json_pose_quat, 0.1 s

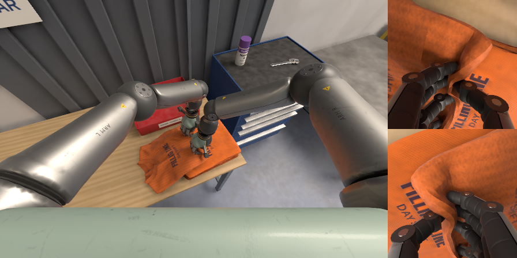R 477 -22 902, 2 15 -99, -24 96 14, 5, tips 0 -15 145, 23 2 145, 0 8 148, -23 2 146. L 576 24 900, -9 10 -99, 62 -77 -13, 3, tips 0 9 145, 23 -3 146, 0 -12 148, -23 2 144. Base. Head 0 57. Camera 127 0 1641, 54 0 -84, 0 -100 0
{"right": {"position": [0.477, -0.022, 0.902], "rotation": [0.017, -0.119, 0.990, 0.075], "gripper": 0.005, "thumb": [0.000, -0.015, 0.145], "index": [0.023, 0.002, 0.145], "middle": [0.000, 0.008, 0.148], "ring": [-0.023, 0.002, 0.146]}, "left": {"position": [0.576, 0.024, 0.900], "rotation": [0.060, -0.941, -0.333, 0.025], "gripper": 0.003, "thumb": [0.000, 0.009, 0.145], "index": [0.023, -0.003, 0.146], "middle": [0.000, -0.012, 0.148], "ring": [-0.023, 0.002, 0.144]}, "base": [0.000, 0.000, 0.000], "head": [0.000, 1.000]}

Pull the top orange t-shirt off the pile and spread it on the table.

{"right": {"rotation": [0.017, -0.118, 0.990, 0.074], "gripper": 0.000, "thumb": [0.000, 0.003, 0.136], "index": [0.023, -0.002, 0.143], "middle": [0.000, -0.003, 0.143], "ring": [-0.023, -0.005, 0.142]}, "left": {"rotation": [0.059, -0.941, -0.334, 0.025], "gripper": 0.000, "thumb": [0.000, -0.008, 0.136], "index": [0.023, 0.004, 0.143], "middle": [0.000, 0.001, 0.143], "ring": [-0.023, 0.003, 0.143]}}
